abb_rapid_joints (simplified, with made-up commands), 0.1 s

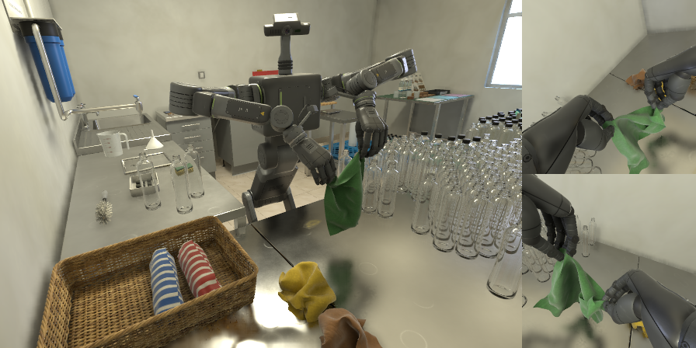R joints 104 54 -111 113 70 -39 73, 486 -136 270, -6 42 -90, 100 10 -1, 0, tips 14 46 122, 20 56 125, 4 54 125, -12 50 122, -27 52 110. L joints 111 21 -105 100 74 -60 74, 499 -18 328, -3 -9 -100, -97 25 0, 0, tips 16 -48 120, 22 -60 126, 4 -57 124, -13 -54 122, -28 -55 109. Torso joints 362. Base. Camera 1114 -633 604, -85 37 -38, 42 91 -4
T_ROB_R: MoveAbsJ [104.1,54.2,-111.1,113.0,70.3,-39.2,73.1], v10, fine, tool0;
T_ROB_R: g_MoveTo 0.0;
T_ROB_R: Set_thumb [14.1,46.4,121.8];
T_ROB_R: Set_index [20.2,55.8,125.3];
T_ROB_R: Set_middle [3.6,54.3,124.7];
T_ROB_R: Set_ring [-12.5,50.0,121.7];
T_ROB_R: Set_little [-27.0,51.6,109.5];
T_ROB_L: MoveAbsJ [110.7,21.5,-104.8,99.8,74.0,-60.1,73.7], v10, fine, tool0;
T_ROB_L: g_MoveTo 0.0;
T_ROB_L: Set_thumb [15.6,-48.4,120.3];
T_ROB_L: Set_index [22.0,-59.6,125.5];
T_ROB_L: Set_middle [4.5,-56.7,124.1];
T_ROB_L: Set_ring [-12.9,-53.9,122.0];
T_ROB_L: Set_little [-28.1,-55.5,109.2];
Set_torso [361.7];
Set_base [0.0,0.0,0.0];

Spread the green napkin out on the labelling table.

T_ROB_R: MoveAbsJ [101.7,54.9,-109.8,113.5,68.2,-36.6,78.4], v100, fine, tool0;
T_ROB_R: Set_thumb [18.4,67.8,110.3];
T_ROB_R: Set_index [19.7,39.7,118.4];
T_ROB_R: Set_middle [4.4,47.4,121.3];
T_ROB_R: Set_ring [-12.5,50.7,121.6];
T_ROB_R: Set_little [-27.0,51.5,109.5];
T_ROB_L: MoveAbsJ [113.3,19.6,-103.8,99.2,76.0,-63.8,74.2], v150, fine, tool0;
T_ROB_L: Set_thumb [18.5,-66.9,110.3];
T_ROB_L: Set_index [20.2,-41.9,118.5];
T_ROB_L: Set_middle [4.1,-52.2,122.0];
T_ROB_L: Set_ring [-12.9,-53.8,122.0];
T_ROB_L: Set_little [-28.0,-55.4,109.2];
Set_base [0.3,0.0,0.0];
